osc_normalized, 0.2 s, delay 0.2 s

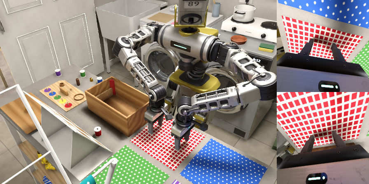R 407 81 26, 0 -5 -100, 100 0 0, 60. L 407 231 26, 0 0 -100, 100 0 0, 60. Base. Camera 1049 610 852, -57 -56 -59, -67 74 -5

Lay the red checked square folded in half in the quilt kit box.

[0.000, 0.001, -0.015, 0.000, 0.000, 0.000, -0.09, 0.000, 0.000, -0.009, 0.000, 0.000, 0.000, -0.10, 0.000, 0.000, 0.000]
